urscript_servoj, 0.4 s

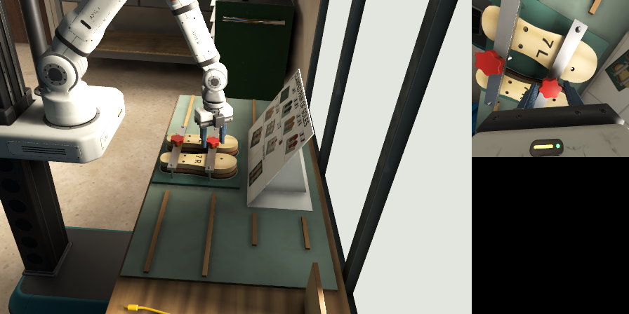R joints -3 33 123 0 24 -117, 494 25 94, 0 0 -100, 86 51 0, 53. Torso joints 536. Base. Camera 578 -1077 811, -1 82 -57, 100 5 6
servoj([-0.0584, 0.5770, 2.1474, -0.0052, 0.4181, -2.0429])
rq_move(133)
set_torso([0.536])
set_base([0.000, 0.000, 0.0000])

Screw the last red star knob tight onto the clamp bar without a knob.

servoj([-0.0587, 0.5779, 2.1463, -0.0060, 0.4179, -2.6069])
rq_move(188)
